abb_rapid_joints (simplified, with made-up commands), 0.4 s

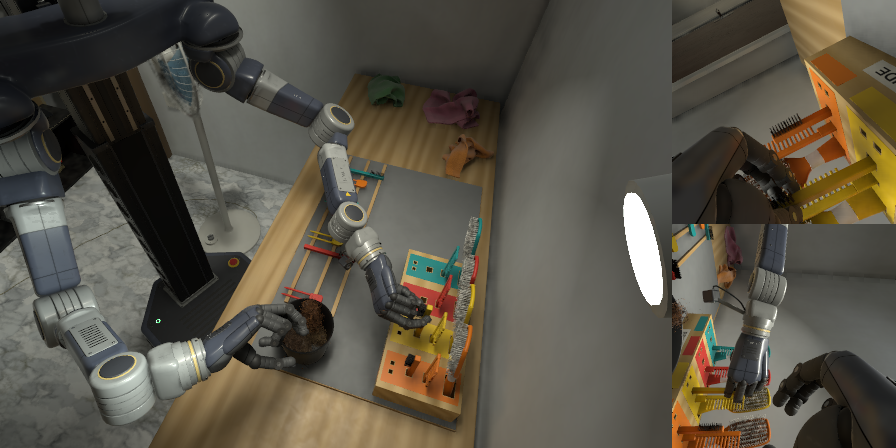R joints 28 47 -29 73 94 -74 -116, 625 -96 252, 72 51 -47, -37 86 35, 34, tips 15 22 124, 23 71 125, 6 71 125, -10 41 66, -21 39 60. L joints 33 60 -84 71 -11 -24 -8, 740 137 166, 89 37 -25, -38 93 1, 6, tips 15 -36 125, 22 -57 126, 4 -57 125, -10 -40 66, -22 -39 60. Torso joints 581. Base. Camera 815 -242 850, -40 49 -78, 75 66 4
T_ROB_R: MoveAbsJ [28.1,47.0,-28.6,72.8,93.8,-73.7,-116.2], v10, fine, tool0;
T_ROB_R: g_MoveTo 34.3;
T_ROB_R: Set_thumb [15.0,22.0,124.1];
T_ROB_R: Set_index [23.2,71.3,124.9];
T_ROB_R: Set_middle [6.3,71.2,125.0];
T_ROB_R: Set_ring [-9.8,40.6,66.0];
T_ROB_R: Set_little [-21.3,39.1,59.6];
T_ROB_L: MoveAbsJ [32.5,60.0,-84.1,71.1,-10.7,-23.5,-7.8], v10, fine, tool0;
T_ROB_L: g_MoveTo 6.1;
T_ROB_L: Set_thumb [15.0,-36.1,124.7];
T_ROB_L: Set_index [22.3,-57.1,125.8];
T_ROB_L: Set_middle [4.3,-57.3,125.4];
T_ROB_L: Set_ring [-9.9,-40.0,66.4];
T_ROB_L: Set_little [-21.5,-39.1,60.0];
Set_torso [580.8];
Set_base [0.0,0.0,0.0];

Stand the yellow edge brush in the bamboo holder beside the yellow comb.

T_ROB_R: Set_thumb [14.9,22.2,123.9];
T_ROB_R: Set_middle [6.3,71.2,125.1];
T_ROB_R: Set_ring [-9.9,40.8,65.4];
T_ROB_R: Set_little [-21.2,39.3,60.1];
T_ROB_L: MoveAbsJ [32.3,58.2,-82.9,69.9,-12.8,-22.2,-7.3], v30, fine, tool0;
T_ROB_L: g_MoveTo 0.0;
T_ROB_L: Set_thumb [15.4,-51.2,119.6];
T_ROB_L: Set_index [21.3,-48.2,122.8];
T_ROB_L: Set_middle [3.9,-51.4,122.4];
T_ROB_L: Set_little [-21.3,-39.1,60.1];
